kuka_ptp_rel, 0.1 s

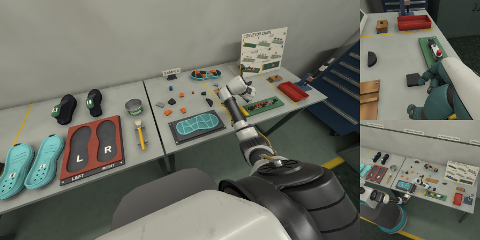R joints 21 34 81 -15 -87 123, 482 -608 75, 50 -28 -82, -49 -87 0, 25, tips 15 20 124, 15 75 125, 6 44 74, -10 40 66, -22 39 59. Torso joints 332. Base. Camera 83 -31 601, 53 -21 -82, -35 -94 1

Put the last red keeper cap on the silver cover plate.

PTP_REL {A1 0.57, A2 -2.32, A3 0.68, A4 -1.46, A5 1.55, A6 -2.38}
GRIP(24.6)
